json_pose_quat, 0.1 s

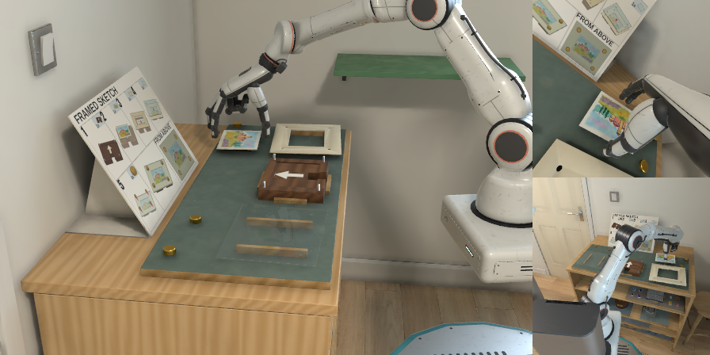R 668 -409 62, 0 0 -100, 99 -14 0, 120, tips 22 -4 177, 33 137 178, 9 138 178, -14 57 94, -30 56 85. Base. Camera 709 1332 664, -6 -92 -39, -100 7 -1
{"arm": {"position": [0.668, -0.409, 0.062], "rotation": [0.000, -0.756, -0.654, -0.001], "gripper": 0.120, "thumb": [0.022, -0.004, 0.177], "index": [0.033, 0.137, 0.178], "middle": [0.009, 0.138, 0.178], "ring": [-0.014, 0.057, 0.094], "little": [-0.030, 0.056, 0.085]}, "base": [0.000, 0.000, 0.000]}

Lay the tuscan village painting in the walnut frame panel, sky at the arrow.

{"arm": {"position": [0.669, -0.409, 0.051], "rotation": [-0.001, -0.756, -0.654, -0.001], "little": [-0.030, 0.056, 0.084]}}
